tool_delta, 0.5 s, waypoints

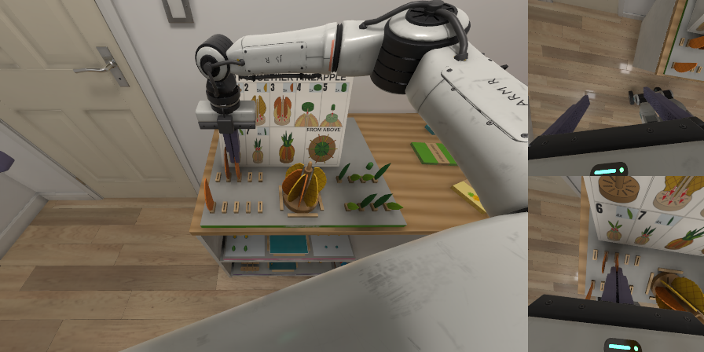R -84 395 375, 0 100 0, 100 0 1, 2. L -452 201 162, 0 100 0, 95 0 31, 128. Base. Head -18 52. Camera 531, 0 79 61, 100 0 0

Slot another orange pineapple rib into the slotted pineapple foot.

R490525391500500489498 L500500500 B500500500
